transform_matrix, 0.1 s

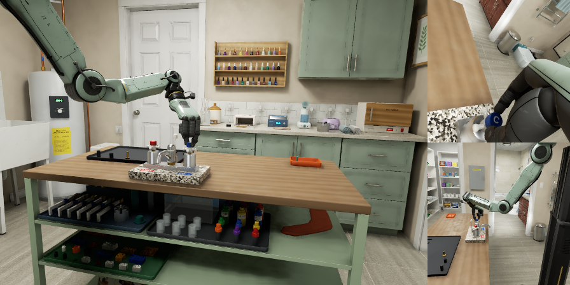R 565 -272 966, 0 0 -100, -50 -87 0, 11, tips 19 36 149, 20 79 150, 8 52 89, -13 48 80. Base. Camera -340 -804 1143, 89 42 -17, 43 -90 2
matrix: 0.869 -0.495 0.002 0.565 -0.495 -0.869 0.004 -0.272 0.000 -0.004 -1.000 0.966; gripper: 0.011; thumb: 0.019 0.036 0.149; index: 0.020 0.079 0.150; middle: 0.008 0.052 0.089; ring: -0.013 0.048 0.080
base: 0.000 0.000 0.000

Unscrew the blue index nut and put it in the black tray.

matrix: 0.869 -0.495 0.002 0.565 -0.495 -0.869 0.004 -0.273 0.000 -0.004 -1.000 0.966; gripper: 0.010; thumb: 0.019 0.034 0.149; index: 0.020 0.076 0.150; ring: -0.013 0.048 0.079
